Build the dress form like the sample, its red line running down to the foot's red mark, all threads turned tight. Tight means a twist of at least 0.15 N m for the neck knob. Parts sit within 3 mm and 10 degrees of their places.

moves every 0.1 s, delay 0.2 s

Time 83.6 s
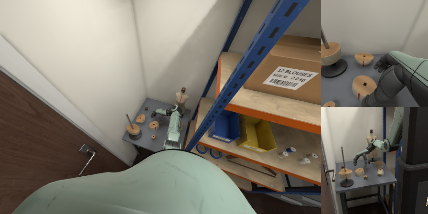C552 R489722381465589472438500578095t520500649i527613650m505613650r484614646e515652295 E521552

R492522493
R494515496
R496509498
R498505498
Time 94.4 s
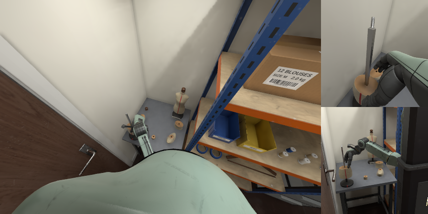C552 R446693357456589508517499599095t520499649i527613650m505613650r484613646e504665245 E521552

hold
R507500500500500503500t500504500i500498500m501497500r500497500
R516499501501501506500t500506500i500496500m501495500r500495500
R528498501502503509500m500495500
R538498502502505511500t500505500i500496500m500495500r500495500
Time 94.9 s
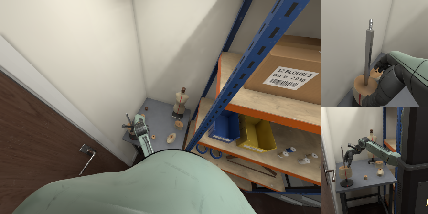C552 R447693357454588508517500599094t520500649i527612650m505613650r484613645e505665245 E521552

R546502503501507508500i500496500m500496500
R550505505500509504500i500496500m500497500
R550508508500510499500t500504500i500499500m500499500r500499500
R549511509498510495500t500510500i500496500m500497500
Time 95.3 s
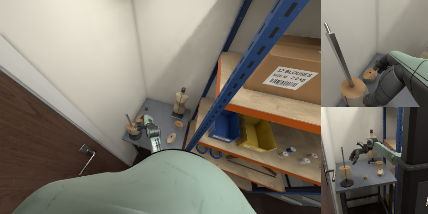C552 R462692358443581514523500597081t520506649i527607650m505606650r484606645e506665237 E521552

R549511509497511493500t500501500i500501500m500499500
R549511509497511492500t500497500i500499500
R549512509497511492500i500501500m500501500
R549512510497511492500
